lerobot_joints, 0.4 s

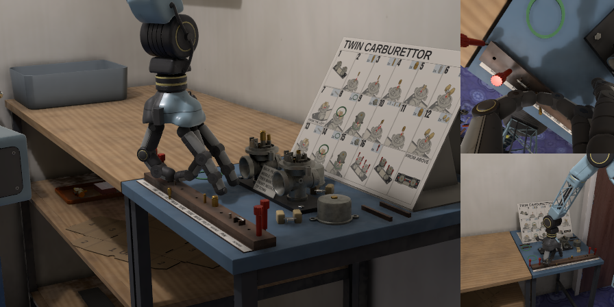R joints -31 42 -9 112 13 27 74, 618 247 827, 0 0 -100, 49 -87 0, 0, tips 0 -13 158, 30 108 170, 0 8 160, -30 108 170. Torso joints 510. Base. Camera -172 -953 1232, 59 77 -24, 79 -62 -3
{"j1.pos": -30.7, "j2.pos": 41.8, "j3.pos": -8.6, "j4.pos": 111.6, "j5.pos": 12.8, "j6.pos": 27.4, "j7.pos": 73.7, "grip.pos": 0, "thumb_x.pos": 0.0, "thumb_y.pos": -12.7, "thumb_z.pos": 158.1, "index_x.pos": 30.3, "index_y.pos": 107.6, "index_z.pos": 169.5, "middle_x.pos": 0.0, "middle_y.pos": 8.2, "middle_z.pos": 160.3, "ring_x.pos": -30.3, "ring_y.pos": 107.7, "ring_z.pos": 169.7, "t1.pos": 510.3, "forward.pos": 0.0, "left.pos": 0.0, "turn_left.pos": 0.0}

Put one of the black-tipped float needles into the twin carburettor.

{"j1.pos": -30.9, "j2.pos": 41.3, "j3.pos": -8.8, "j4.pos": 111.6, "j5.pos": 12.7, "j6.pos": 27.9, "j7.pos": 73.8, "grip.pos": 0, "thumb_x.pos": 0.0, "thumb_y.pos": -9.2, "thumb_z.pos": 156.3, "index_x.pos": 30.3, "index_y.pos": 102.6, "index_z.pos": 172.5, "middle_x.pos": 0.0, "middle_y.pos": 2.7, "middle_z.pos": 157.5, "ring_x.pos": -30.3, "ring_y.pos": 103.1, "ring_z.pos": 172.4, "t1.pos": 510.3, "forward.pos": -0.1, "left.pos": 0.0, "turn_left.pos": 0.0}
